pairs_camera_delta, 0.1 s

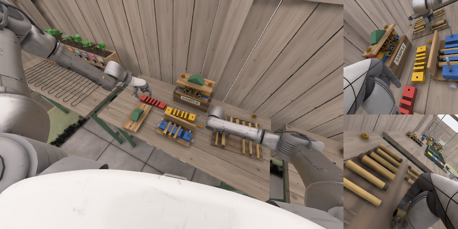R 372 128 811, 4 57 82, 93 28 -24, 7, tips 16 34 134, 17 66 135, 7 48 68, -11 47 60. L -184 -122 762, 0 55 83, -95 25 -17, 41, tips 12 -11 134, 16 -91 136, 7 -47 80, -11 -43 71. Base. Camera 770, 0 -55 -83

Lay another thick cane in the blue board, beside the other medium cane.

R: position x=+0 y=-2 z=-5 grip=-7 thumb thumb_x=+2 thumb_y=+20 thumb_z=-7 index index_x=+3 index_y=-19 index_z=-7 middle middle_x=+0 middle_y=+0 middle_z=+0 ring ring_x=+0 ring_y=+0 ring_z=+0 | L: grip=+1 thumb thumb_x=+0 thumb_y=+0 thumb_z=+0 index index_x=+0 index_y=+0 index_z=+0 middle middle_x=+0 middle_y=+0 middle_z=+0 ring ring_x=+0 ring_y=+0 ring_z=+0 | base forward=+0 left=+0 turn_left=+0.0
